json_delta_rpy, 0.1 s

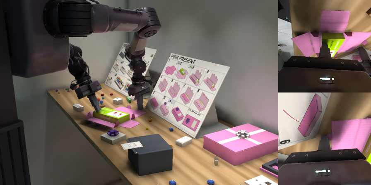R 568 -104 793, 6 0 -100, -100 5 -6, 0. L 366 -10 826, 5 -48 -87, 99 -8 10, 0. Base. Camera -580 -913 1265, 79 56 -27, 57 -82 -2

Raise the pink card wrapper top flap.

{"right": {"position": {"x": -0.4, "y": -0.2, "z": 2.1}}}
